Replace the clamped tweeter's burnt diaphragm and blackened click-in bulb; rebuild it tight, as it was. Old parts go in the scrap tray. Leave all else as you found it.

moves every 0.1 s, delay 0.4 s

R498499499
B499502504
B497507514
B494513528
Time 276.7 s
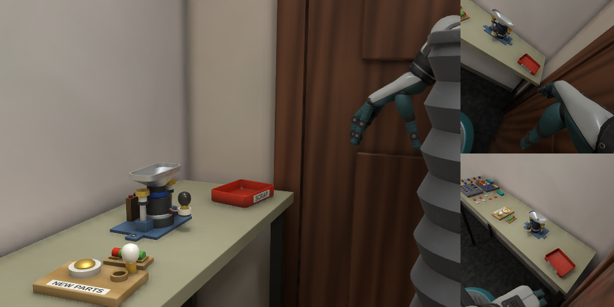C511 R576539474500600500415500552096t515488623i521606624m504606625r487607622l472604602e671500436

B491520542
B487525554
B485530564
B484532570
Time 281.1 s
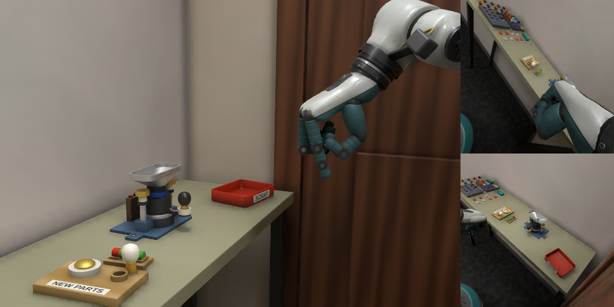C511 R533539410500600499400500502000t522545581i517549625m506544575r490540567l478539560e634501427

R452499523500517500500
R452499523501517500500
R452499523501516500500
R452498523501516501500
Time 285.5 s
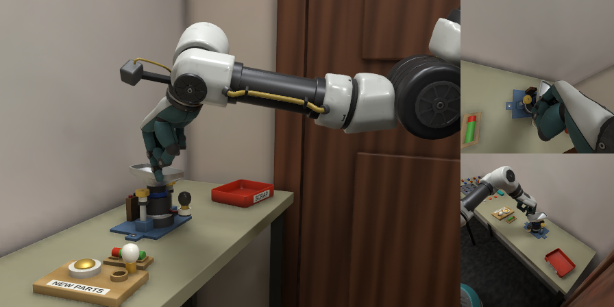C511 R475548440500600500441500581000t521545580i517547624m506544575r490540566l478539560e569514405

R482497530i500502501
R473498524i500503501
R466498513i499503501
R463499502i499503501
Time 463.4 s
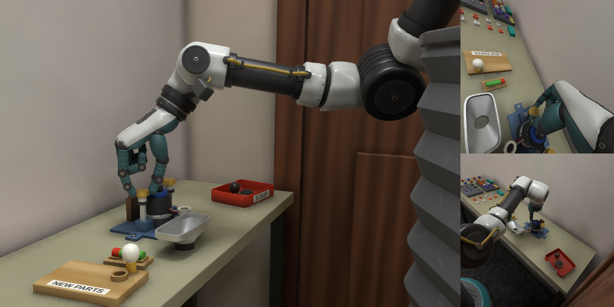C511 R463555442500600500403500476008t514530624i515562625m506544565r491541557l479540552e564510432

R501498499500525500500
R501498499500525500500t505520494r500502499l500501500
R501498499501524500500
R501498499501520500500
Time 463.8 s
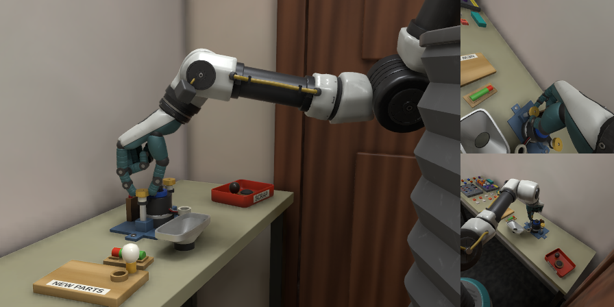C511 R463555442500600500401500511009t513530624i515562625m506545563r490542556l478541551e565514425

R501498499500515500500
R501498499500510500500
R501498499500508499500
R501498499500508499500
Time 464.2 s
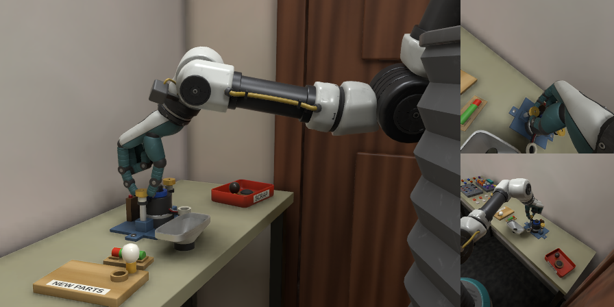C511 R463554442500600500410500544009t513530624i515562625m506545563r490543555l478542551e563516417

R501498499500509500500
R501498499501512500500t506520493
R501498499501518500500
R501498499500522500500
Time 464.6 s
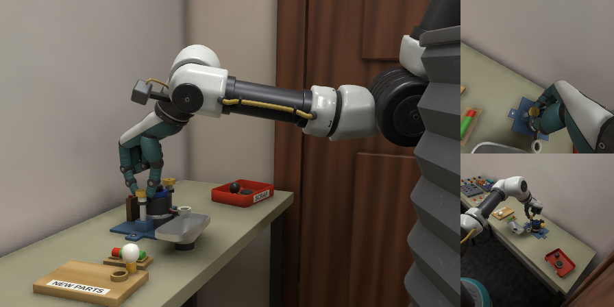C511 R463554442500600500418500557009t513530624i515562625m506545563r490543555l478542551e561517414

R501498499500524500500
R501498499500525500500
R501498498500525500500t507520494
R500498498500519500500
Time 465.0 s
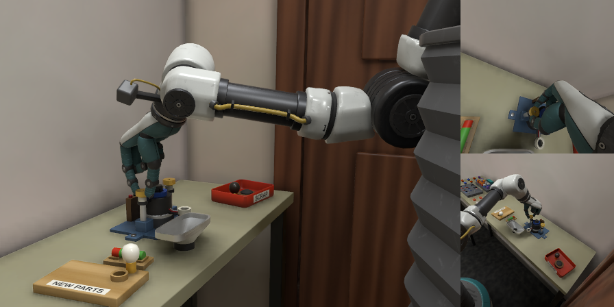C511 R463554442500600500431500572009t513530624i515562625m506545563r490543555l478542551e558516409

R501498499500498500500
hold
Rt508520493
hold
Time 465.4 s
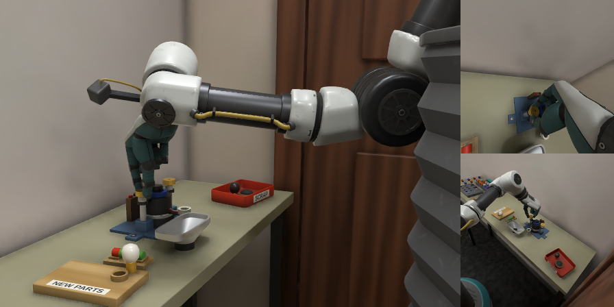C511 R463554442500600500460500591009t513530624i515562625m506545563r490543555l478542551e551515404

hold
Rt505517495i503484495
R501497499501500500500t502507498i501493498
Rt500499500i500501500
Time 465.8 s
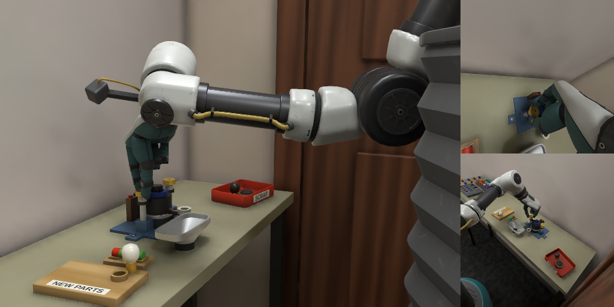C511 R463554442500600500454500589009t515530624i515562625m506545563r490543555l478542551e553515405

R500498499t500497500i499503500
Rt500495500i499504500
R501499499500497500500i500503500
R501499499500480500500t500498500i500503500m500500502r500499501l500499501
R501499500500461500500m500499506r500499502l500500503
R501498500500451500500m500498507r500498506l500499504
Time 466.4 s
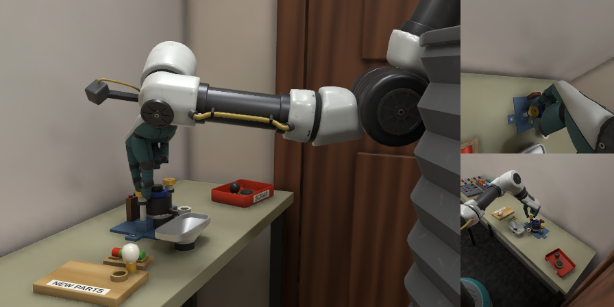C511 R463554442500600501454499589013t515527624i515565625m506545563r490543555l478542551e553515405

R501498500500449500500m500499507r500499504l501498506
R501497499500449500500m500501504r500498506l501498503
R500497499500449500500m500501504r500499505l500499502
R500498499499449500500r500499505l500500502
